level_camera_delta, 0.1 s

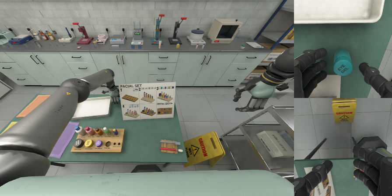R 458 389 288, 0 100 1, 3 1 -100, 36, tips 0 -28 145, 23 26 146, 0 26 146, -23 26 146. L -266 696 567, 6 100 6, -3 -6 100, 57, tips 0 38 145, 23 -36 147, 0 -37 146, -23 -36 147. Base. Camera 744, 0 77 64, 100 0 0

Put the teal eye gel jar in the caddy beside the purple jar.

R500500500t500500500i500500500m500499500r500499500 L500501500500500500498t500498500i500502500m500500500r500502500 B500500500
